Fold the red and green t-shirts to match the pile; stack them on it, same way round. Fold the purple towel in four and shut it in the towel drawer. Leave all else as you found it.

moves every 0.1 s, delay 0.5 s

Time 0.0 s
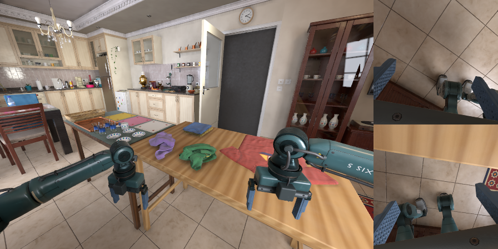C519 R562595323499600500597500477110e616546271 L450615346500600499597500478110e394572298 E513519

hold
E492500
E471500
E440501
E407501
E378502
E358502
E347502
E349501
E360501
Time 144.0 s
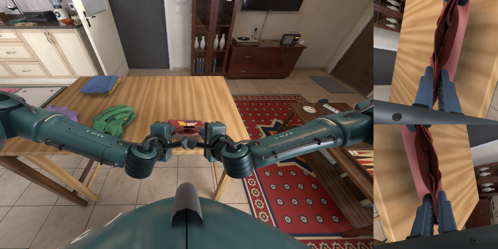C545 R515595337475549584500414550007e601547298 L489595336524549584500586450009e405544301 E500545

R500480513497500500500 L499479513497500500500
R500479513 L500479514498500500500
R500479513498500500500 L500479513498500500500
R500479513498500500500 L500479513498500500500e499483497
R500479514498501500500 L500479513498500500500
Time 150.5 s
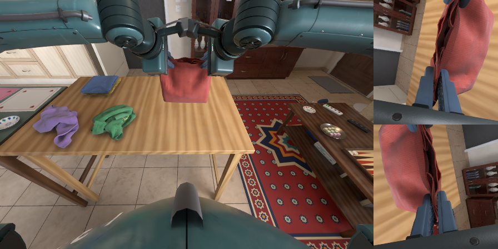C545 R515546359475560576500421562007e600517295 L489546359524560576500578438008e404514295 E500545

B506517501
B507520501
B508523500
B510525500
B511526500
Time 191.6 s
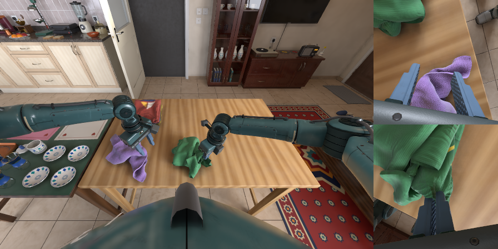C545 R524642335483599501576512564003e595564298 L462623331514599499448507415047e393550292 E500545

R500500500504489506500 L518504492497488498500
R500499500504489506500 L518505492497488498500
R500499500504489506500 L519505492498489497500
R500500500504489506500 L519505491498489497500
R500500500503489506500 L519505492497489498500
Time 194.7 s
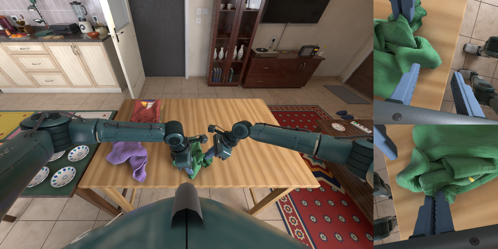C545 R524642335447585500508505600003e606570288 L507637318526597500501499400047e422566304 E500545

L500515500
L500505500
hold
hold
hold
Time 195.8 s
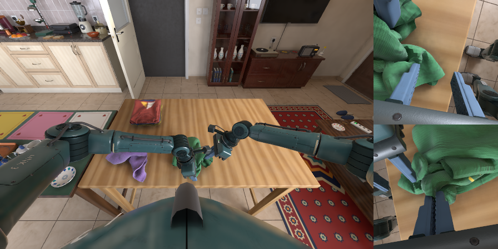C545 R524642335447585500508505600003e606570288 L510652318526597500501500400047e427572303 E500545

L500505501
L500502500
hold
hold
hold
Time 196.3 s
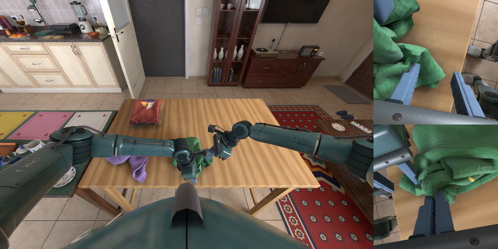C545 R524642335447585500508505600003e606570288 L510657318526597500500500400047e428575302 E500545

L500501500
L500502500
L500503500
L501503500
L501503500
L501504500
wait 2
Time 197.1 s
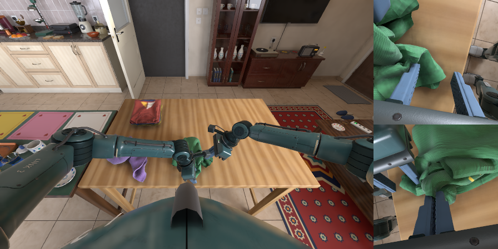C545 R524642335447585500508505600003e606570288 L510658318526597500500500400047e428576302 E500545

hold
hold
hold
L500503499
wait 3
L500503500499500501460
L500503501499500501460
L500503502499500500460
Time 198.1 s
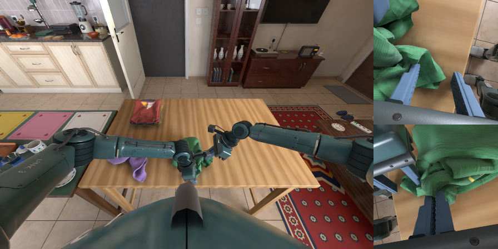C545 R524642335447585500508505600003e606570288 L510659319526597501500501400046e429576302 E500545

L500503501499500500490
L499503501499500500490
L500503501499500500492
L499504503499500500490
L500504502499500500494
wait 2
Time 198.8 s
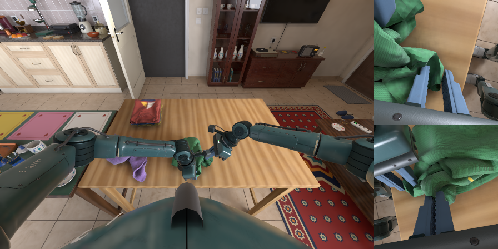C545 R524642335447585500508505600003e606570288 L511659320526597501500501400020e429576302 E500545

L499503500
hold
hold
L500504500500500500490
hold
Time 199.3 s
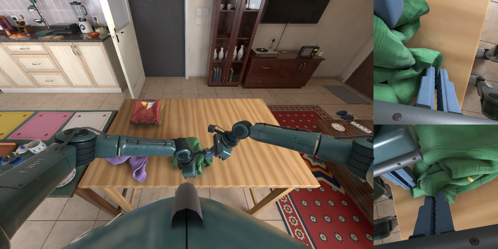C545 R524642335447585500508505600003e606570288 L511659321526597500500500400006e430576302 E500545

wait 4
R503495500501498499500 L497493500
R506490500502496498500e505489501 L495482500499499499500
R508487500502496498500 L495474502499499497500
R508487500502496499500 L494473502
R508488500502496499500 L495473501500500498500
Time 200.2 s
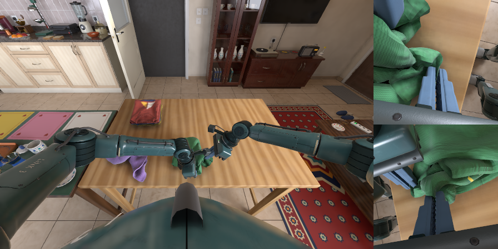C545 R524642335447585500508505600003e606570288 L511659321526597501500501400004e430576302 E500545

R508487500502497498500 L495473502500500498500
R508483500502498499500 L492474504499500497500
R509480500 L490474506500500496500
R511479500 L488475506500500497500
R511479500 L488474507500500497500e482484498
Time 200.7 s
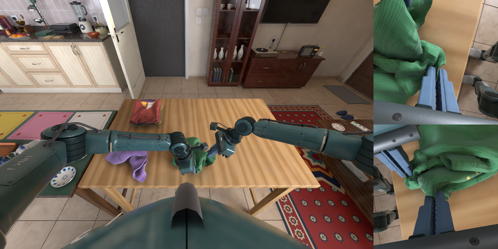C545 R527637335449586500502502600003e609565288 L508648322529596500501500400004e423571303 E500545

R511479500 L488474507500500497500
R510479500 L488474507500500497500
R510479500 L488474507499500497500
R510480500 L488475507500501497500
R511479501 L488475507500500496500
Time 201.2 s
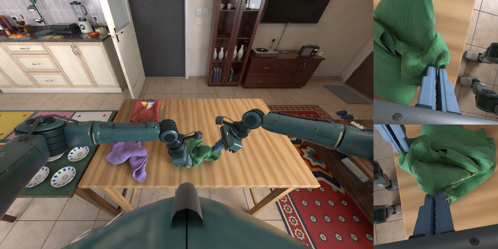C545 R532627335450587500500499600003e614560285 L503634324534594500501500400004e414564302 E500545

R511479500 L488475506500500497500
R510477500 L489474505500500498500
R509475500501500500500e507485495 L490473504501500498500
R510475500502500499500e507486494 L490473504502500498500
R510474500502500499500 L489474504502500499500
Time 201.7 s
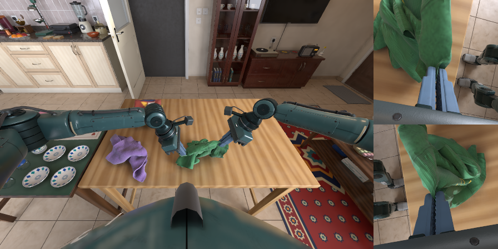C545 R537617335450587500500499600003e617557282 L498622327539592500500500400004e407559300 E500545

R511475501502500499500 L488474504502500500500
R512475501502500499500 L487474504501500500500e490485495
R513474501502501499500 L486475504501500500500
R515474501502501498500 L485474505502499501500
R516475502502501498500 L483475505502499501500
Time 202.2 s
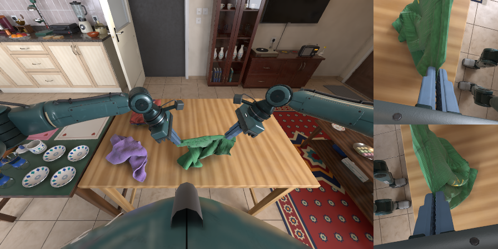C545 R541603334449586502499498600003e621550279 L493606330545589502500502400004e400553297 E500545

R517475502502501497500 L482475505501499501500
R518474502502501497500 L481474506502499502500
R520475502502501496500 L480475506502499503500
R517475502502501497500 L482476504502499503500
R506478500502501499500 L494476501
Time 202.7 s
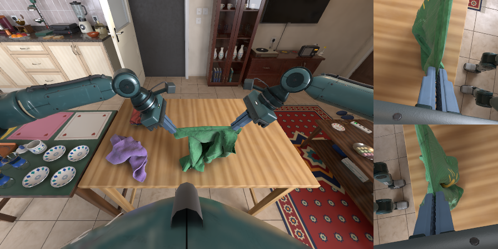C545 R544590334448585504499494600003e623546276 L489591332550587505500506400004e395547294 E500545

R502487500e501493499 L498486500501500500500
Re500496501
hold
hold
hold
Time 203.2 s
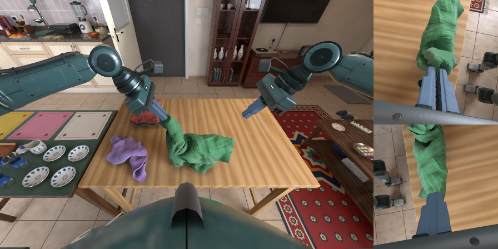C545 R550578335450586508499491600000e625543274 L483579334550586508500509400004e392543292 E500545

hold
hold
hold
hold
hold
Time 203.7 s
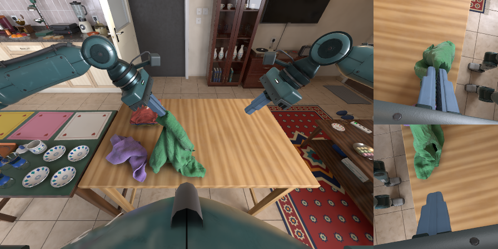C545 R550575335450586509500490599000e625541273 L482575334550586508500510400004e392541291 E500545

hold
hold
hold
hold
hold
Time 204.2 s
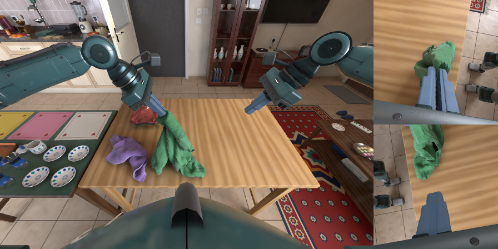C545 R550575335450586509500490599000e625541273 L482576334550586508500510400004e392541292 E500545

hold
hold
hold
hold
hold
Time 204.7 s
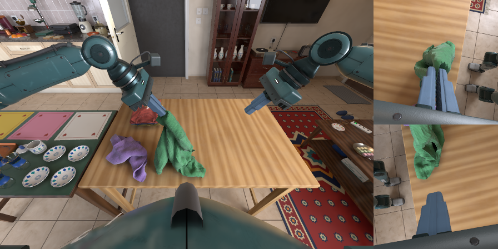C545 R550575335450586509500490599000e625541273 L482576334550586508500510400004e392541292 E500545

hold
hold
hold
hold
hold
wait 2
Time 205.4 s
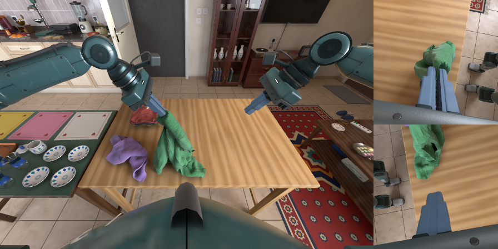C545 R550575335450586509500490599000e625541273 L482576334550586508500510400004e392541292 E500545

R499506500499500503540 L501489500
R498512500499500506540 L502477500501500500500
R498515500498499507540 L503471500502500500500
R498514500498499507540 L503472500502500500500
R498514500498500507540 L503472500
R498514500498500507540 L503472500501500500500
R498514500499499507536 L503471500502500500500
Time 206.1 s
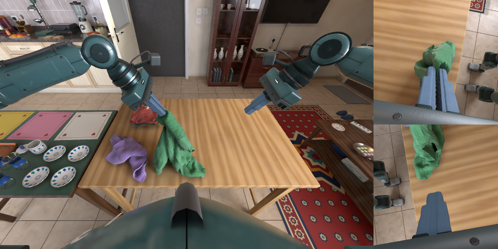C545 R550575335449586508500490600000e625542273 L483574334550586508500510400004e392541292 E500545

R497515500499499508500 L503472501e505485502
R496516500498500508500 L502473500501500499500e504486501
R495517500498500507500 L502474500501500499500e504488501
R494517500498500507500 L502473500502500500500e506487502
R493518500498500508500 L502473500e507486502
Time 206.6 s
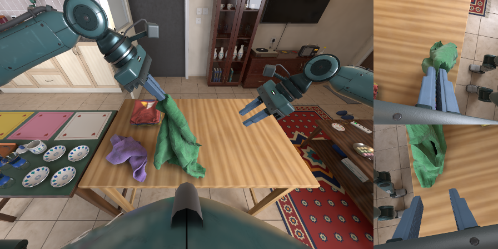C545 R549584335437578505500494600048e627547270 L484557334550586511500513401004e395533294 E500545

R494518500498500508500 L501473500501500500500e506486501
R494518500498500508500 L501474500
R495517500499500507500 L501474500502500500500
R495516500499500507500 L502475500
R497510500 L502484499
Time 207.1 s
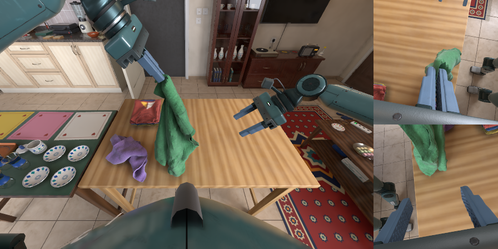C545 R547593335427568502500497600070e626552270 L485543334550586514500516401004e398526295 E500545

hold
R500500500500500500500 L499500500
hold
R500500500
hold
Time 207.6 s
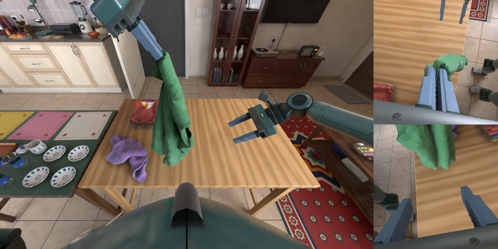C545 R544601334419559501500499600070e625557270 L486531334550585515500517402004e401520295 E500545

hold
hold
hold
hold
hold
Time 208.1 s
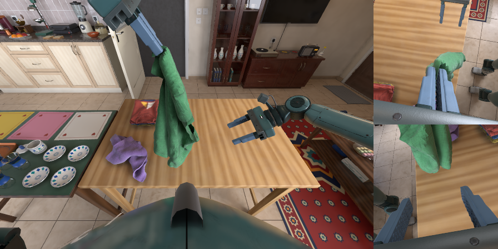C545 R543602334418557500500500600070e625558270 L486529334550585515500517402004e401520295 E500545

hold
hold
hold
hold
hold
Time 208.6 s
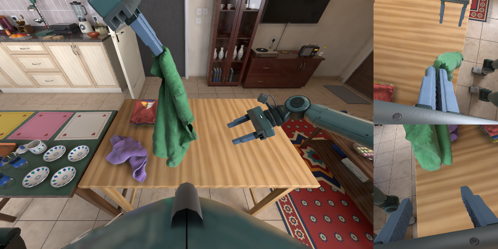C545 R543602335418558500500500600070e625558270 L486529334550585515500517402004e401520295 E500545

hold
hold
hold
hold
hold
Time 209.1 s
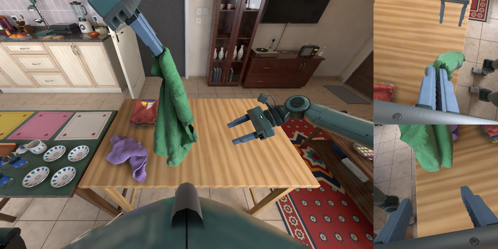C545 R543602335418558500500500600070e625558270 L486529334550585515500517402004e401520295 E500545

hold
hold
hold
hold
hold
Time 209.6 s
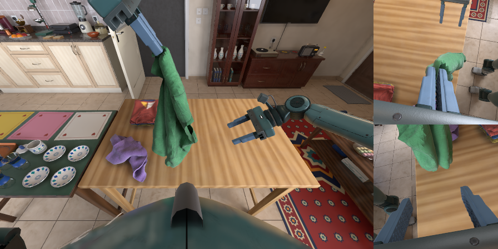C545 R543602335418558500500500600070e625558270 L486529334550585515500517402004e401520295 E500545

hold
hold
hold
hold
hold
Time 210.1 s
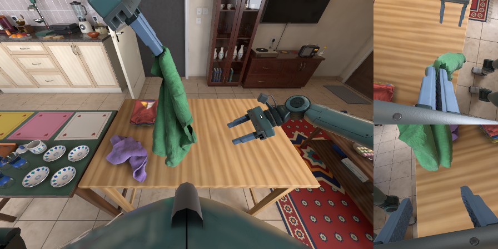C545 R543602335418558500500500600070e625558270 L486529334550585515500517402004e401520295 E500545

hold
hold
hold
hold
R490505501503499505492
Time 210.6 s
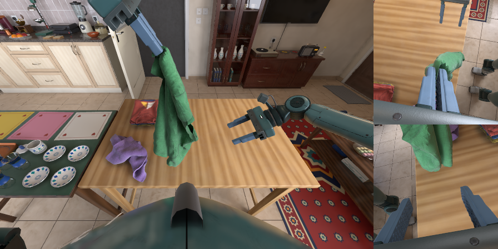C545 R543602335418558500500500600070e625558270 L486529334550585515500517402004e401520295 E500545

R480509502506499509500
R476511503508499511500e493516504
R476511503509498512500e492517504
R477511502508498512500
R477511502508499512500
R477510503508499511500
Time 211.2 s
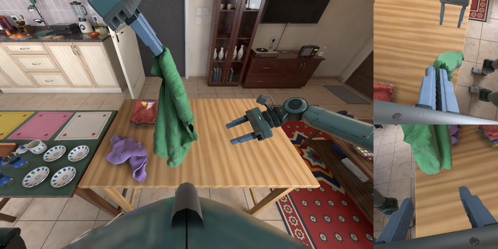C545 R539604335415552502499496600062e624561270 L486529334550585515500517402004e401520295 E500545

R477510502508499510500
R477508501506499508500e484526500
R478507501504499505500e484522502
R479506501503499503500
R479505501503499503500
